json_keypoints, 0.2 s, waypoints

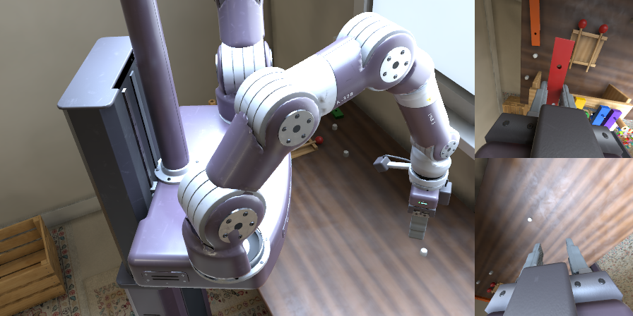R 408 36 924, 0 0 -100, -26 -97 0, 48. L 23 588 913, 1 0 -100, 48 -88 0, 27. Base. Camera 188 -693 1743, -14 75 -65, 99 10 -10
{"right": {"points": [407.9, 35.6, 1043.7, 417.0, 68.8, 923.8, 399.6, 3.2, 923.6]}, "left": {"points": [21.9, 587.8, 1032.8, 34.5, 567.6, 912.9, 12.2, 608.8, 912.7]}, "base": [0.0, 0.0, 0.000]}

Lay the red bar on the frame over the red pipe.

{"right": {"points": [407.9, 35.5, 1043.8, 417.0, 68.8, 923.9, 399.6, 3.2, 923.6]}, "left": {"points": [-21.7, 563.8, 1048.3, -15.9, 554.3, 928.4, -25.7, 572.2, 928.2]}, "base": [-0.1, -0.1, 0.000]}
